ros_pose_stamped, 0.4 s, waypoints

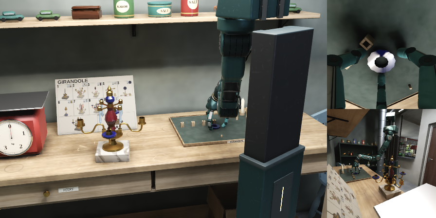R 451 -308 29, 0 0 -100, -98 20 0, 71, tips 0 -43 153, 38 22 153, -38 22 152. Base. Camera -774 999 761, 74 -58 -34, -62 -78 -1
pose: {position: {x: 0.4512, y: -0.3079, z: 0.0290}, orientation: {x: 0.634, y: -0.774, z: -0.003, w: 0.001}}
gripper: {position: 0.0709}
thumb: {thumb_x: 0.0000, thumb_y: -0.0435, thumb_z: 0.1527}
index: {index_x: 0.0379, index_y: 0.0219, index_z: 0.1525}
middle: {middle_x: -0.0381, middle_y: 0.0220, middle_z: 0.1521}
base: {forward: 0.0000, left: 0.0000, turn_left: 0.000}

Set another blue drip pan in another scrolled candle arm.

pose: {position: {x: 0.4515, y: -0.3079, z: 0.0292}, orientation: {x: 0.634, y: -0.774, z: 0.003, w: -0.002}}
gripper: {position: 0.0556}
thumb: {thumb_x: 0.0000, thumb_y: -0.0339, thumb_z: 0.1527}
index: {index_x: 0.0303, index_y: 0.0174, index_z: 0.1526}
middle: {middle_x: -0.0318, middle_y: 0.0186, middle_z: 0.1521}
base: {forward: 0.0000, left: 0.0000, turn_left: 0.001}
